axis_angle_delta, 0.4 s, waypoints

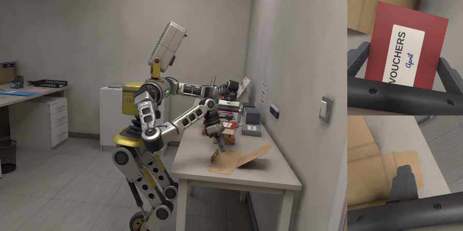R 445 -323 904, 41 -9 -91, -21 -98 0, 0. L 449 -68 957, -7 -42 -90, -99 16 0, 108. Base. Camera 435 -1577 1337, -17 96 -23, 98 19 5

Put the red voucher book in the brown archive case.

right position: 0.0 0.0 0.0; rotation: 0.77 -0.63 -0.07 0.2
left position: 2.1 -9.2 -1.7; rotation: -0.05 -0.19 -0.98 1.5; gripper: 9.8
base: 0.0 0.0 0.0
